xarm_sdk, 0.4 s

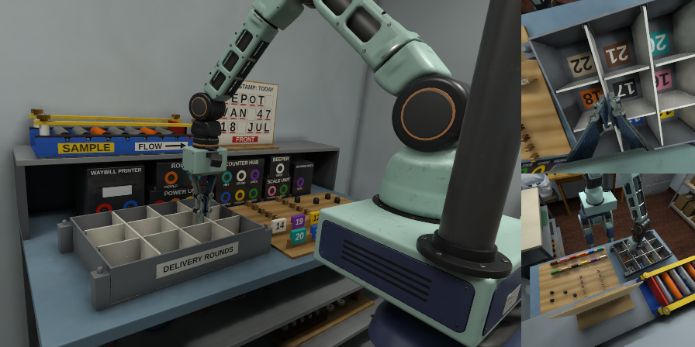R 515 117 855, 0 0 -100, -7 100 0, 3. Base. Camera -196 522 1171, 75 -62 -23, -62 -78 9
arm.set_servo_cartesian([515.2, 117.4, 854.7, -179.9, -0.1, -176.2])
arm.set_gripper_position(17)
base.move(0.0, 0.0, 0.0)

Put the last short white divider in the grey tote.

arm.set_gripper_position(97)
